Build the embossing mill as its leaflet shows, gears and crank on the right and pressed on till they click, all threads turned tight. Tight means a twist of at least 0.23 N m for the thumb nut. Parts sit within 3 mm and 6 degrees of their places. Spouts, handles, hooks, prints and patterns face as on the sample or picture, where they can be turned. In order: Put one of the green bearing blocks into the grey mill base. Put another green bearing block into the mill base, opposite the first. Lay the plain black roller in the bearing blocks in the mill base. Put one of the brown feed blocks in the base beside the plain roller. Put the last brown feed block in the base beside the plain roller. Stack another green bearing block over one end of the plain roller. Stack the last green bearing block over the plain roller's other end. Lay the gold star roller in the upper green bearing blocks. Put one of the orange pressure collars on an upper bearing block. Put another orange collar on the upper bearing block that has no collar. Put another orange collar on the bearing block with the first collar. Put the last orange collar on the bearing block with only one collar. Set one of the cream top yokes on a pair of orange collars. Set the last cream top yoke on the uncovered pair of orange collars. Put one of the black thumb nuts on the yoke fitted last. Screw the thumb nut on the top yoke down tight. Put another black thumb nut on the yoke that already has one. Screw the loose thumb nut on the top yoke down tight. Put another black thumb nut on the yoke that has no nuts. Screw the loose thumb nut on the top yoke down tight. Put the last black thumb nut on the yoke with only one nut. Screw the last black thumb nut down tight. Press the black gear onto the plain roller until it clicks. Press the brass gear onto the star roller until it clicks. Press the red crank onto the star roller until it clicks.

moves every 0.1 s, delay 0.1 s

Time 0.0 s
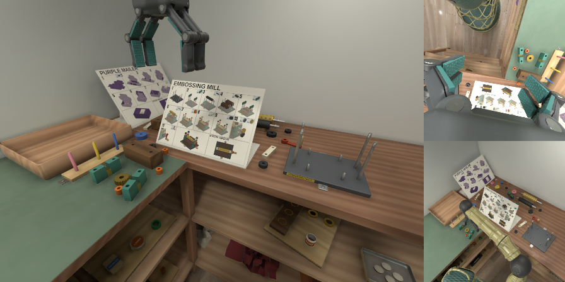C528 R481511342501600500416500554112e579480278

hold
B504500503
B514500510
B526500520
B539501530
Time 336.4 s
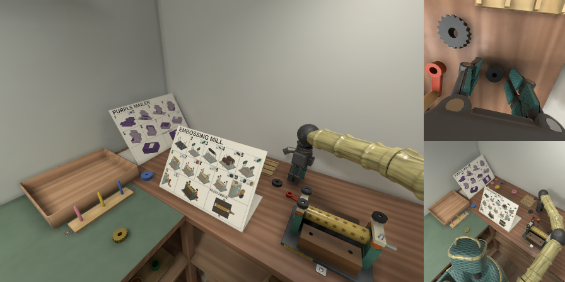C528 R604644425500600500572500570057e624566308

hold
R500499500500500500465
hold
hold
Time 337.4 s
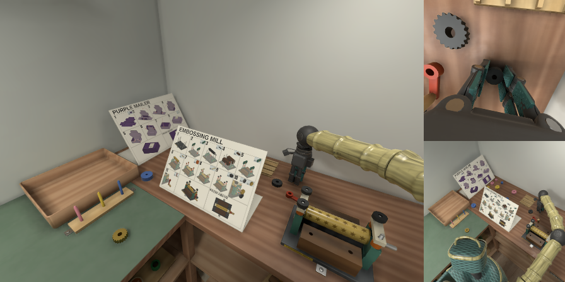C528 R604645425500600500571500570030e624566308

R500492498
R501486493
R501481485
R503476475500499500500
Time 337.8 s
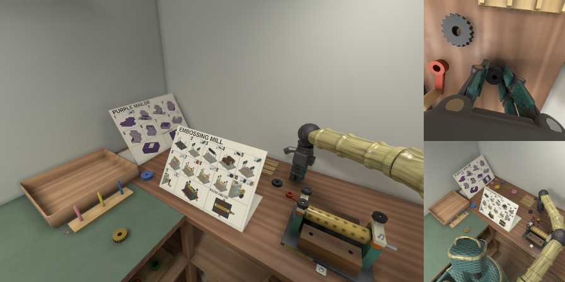C528 R604640421500600500571500570030e627562305

R505472466500498500500
R506470460500497501500
R507469457499497501500
R507469456499497501500
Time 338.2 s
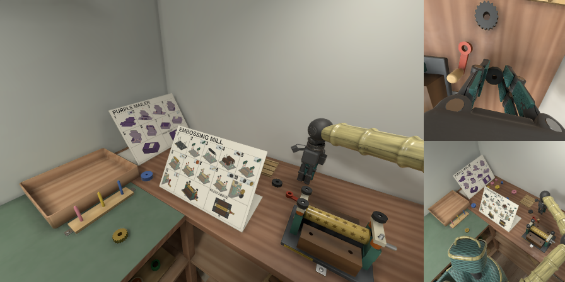C528 R606629408500600501569499572030e637554295

R506469455499497500500
R506470454499497500500
R506470454499496501500e524485462
R507472454499496501500
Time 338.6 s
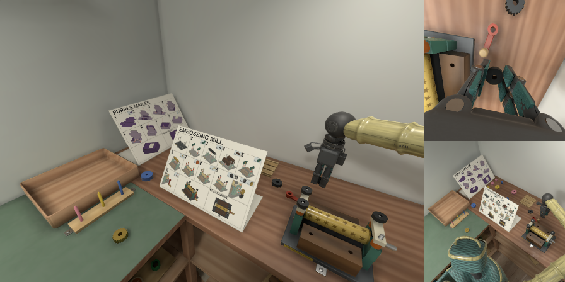C528 R608616388501600501566499575030e648544278

R507475453499497500500
R507477451499497500500
R507480450498497501500
R507483449498497501500
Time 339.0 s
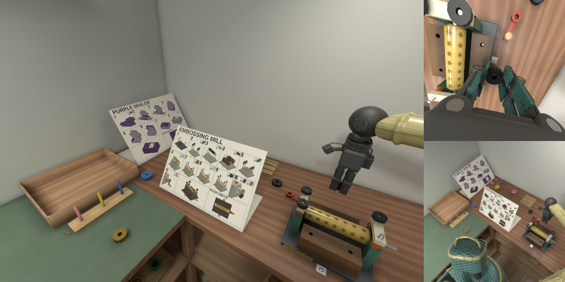C528 R611605368501600501562499579030e658538260

R507487449499496500500
R507491448499496500500
R507494447499497500500
R508498449499497501500e516507453
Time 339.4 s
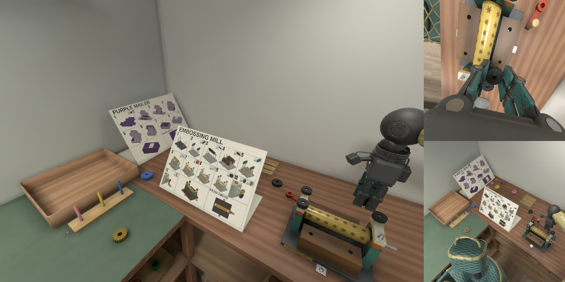C528 R614600346500600501557499582030e665535240

R507501453e514510457
R506504461
R504506471499499500500
R501506483
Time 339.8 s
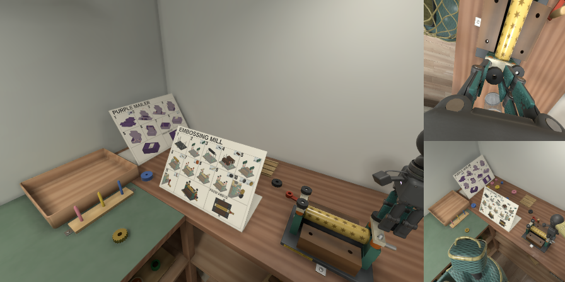C528 R617601327500600501556499583030e671538221

R500504492
R500502497
hold
hold
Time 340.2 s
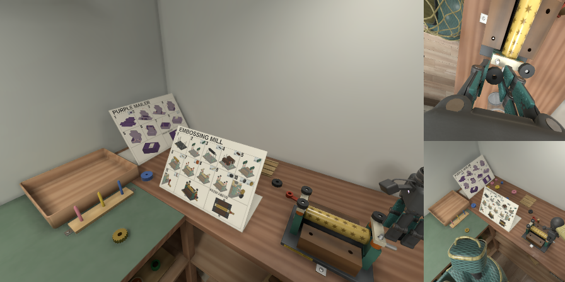C528 R618603324500600500555500584030e672540217

hold
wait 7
R498500501
R496500503
R495501504
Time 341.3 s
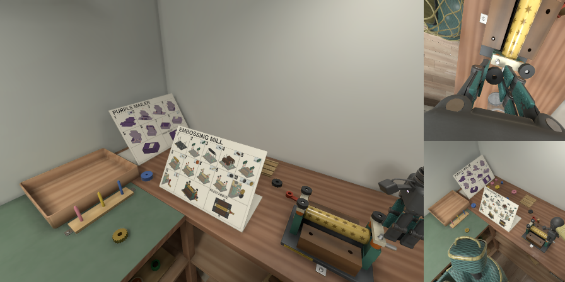C528 R617603324500600500555500584030e672539218

R495501504
R495501503
R495500503
R495500503
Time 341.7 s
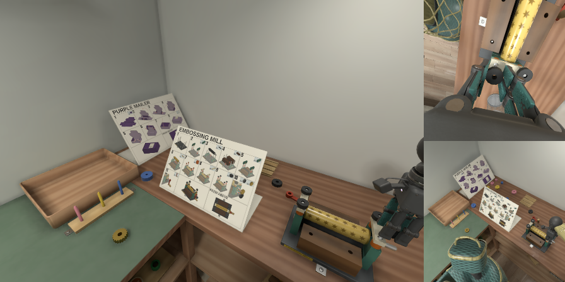C528 R615603325500600500555500584030e672539219

R494500504
R494501504
R496502502
R498504501
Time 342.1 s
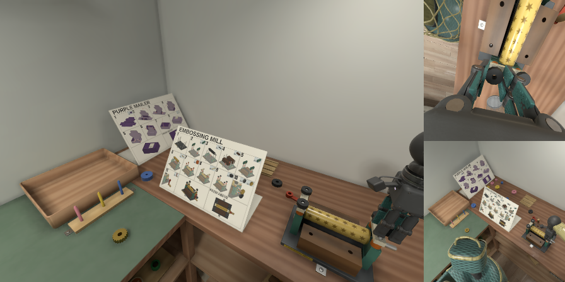C528 R613604327500600500555500584030e671538222

R500505500
R501505500
R501505500
R500505500
